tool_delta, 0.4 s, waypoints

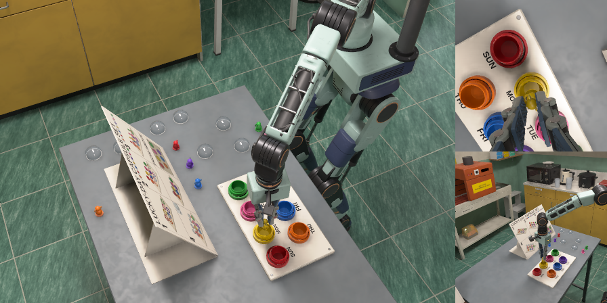R 97 1258 780, 1 100 0, -98 1 -22, 16. Base. Camera 2160, 0 78 62, 100 0 0

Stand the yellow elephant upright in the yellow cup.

R499499524500500500494 B500500500
